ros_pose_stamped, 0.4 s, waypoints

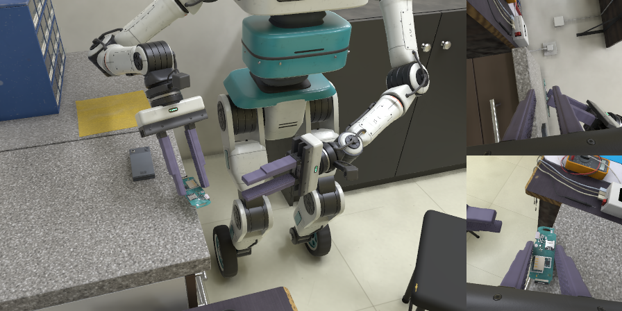R 437 -370 49, 56 13 -82, 23 -97 0, 38. L 458 -258 35, 26 -97 0, 0 0 100, 30. Camera 1064 -457 581, -78 21 -59, 27 96 -1
right_pose: {position: {x: 0.4371, y: -0.3698, z: 0.0487}, orientation: {x: -0.947, y: -0.112, z: -0.298, w: 0.035}}
right_gripper: {position: 0.0382}
left_pose: {position: {x: 0.4578, y: -0.2578, z: 0.0353}, orientation: {x: 0.703, y: 0.091, z: 0.092, w: 0.700}}
left_gripper: {position: 0.0303}

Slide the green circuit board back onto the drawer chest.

right_pose: {position: {x: 0.4316, y: -0.4140, z: 0.0502}, orientation: {x: -0.954, y: -0.004, z: -0.300, w: 0.001}}
right_gripper: {position: 0.0344}
left_pose: {position: {x: 0.4554, y: -0.2502, z: 0.0353}, orientation: {x: 0.703, y: 0.089, z: 0.092, w: 0.700}}
